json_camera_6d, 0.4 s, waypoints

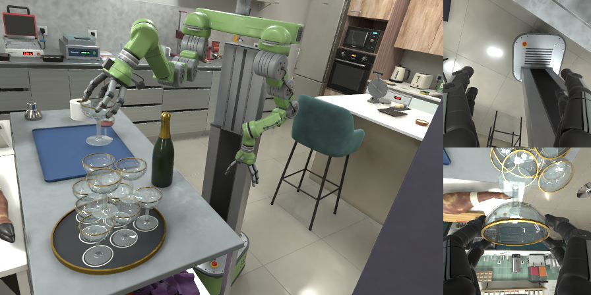R -366 -124 893, -55 84 -2, 65 40 -65, 81, tips 19 -51 147, 18 46 147, -18 47 147, -18 -49 147. L 100 147 1491, -14 90 42, -86 -32 40, 126, tips 18 74 147, 18 -74 147, -18 -74 147, -18 74 147. Base. Camera 744, 14 -90 -42
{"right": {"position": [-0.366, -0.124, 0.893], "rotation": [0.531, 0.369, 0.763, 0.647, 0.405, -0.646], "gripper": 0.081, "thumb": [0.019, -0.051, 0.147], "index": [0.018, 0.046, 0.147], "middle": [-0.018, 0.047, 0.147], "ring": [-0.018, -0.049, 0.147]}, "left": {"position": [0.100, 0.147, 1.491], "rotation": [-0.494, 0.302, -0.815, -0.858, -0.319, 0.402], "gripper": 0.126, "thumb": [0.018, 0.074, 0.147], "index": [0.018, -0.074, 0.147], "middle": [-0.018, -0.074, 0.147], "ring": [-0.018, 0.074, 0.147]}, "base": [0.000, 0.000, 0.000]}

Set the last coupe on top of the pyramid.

{"right": {"position": [-0.315, -0.086, 0.858], "rotation": [0.493, 0.349, 0.797, 0.701, 0.383, -0.602], "gripper": 0.066, "thumb": [0.019, -0.041, 0.147], "index": [0.018, 0.027, 0.145], "middle": [-0.018, 0.026, 0.145], "ring": [-0.018, -0.025, 0.145]}, "left": {"position": [0.100, 0.147, 1.491], "rotation": [-0.494, 0.302, -0.815, -0.858, -0.319, 0.402], "gripper": 0.126, "thumb": [0.018, 0.074, 0.147], "index": [0.018, -0.074, 0.147], "middle": [-0.018, -0.074, 0.147], "ring": [-0.018, 0.074, 0.147]}, "base": [0.000, 0.000, 0.000]}
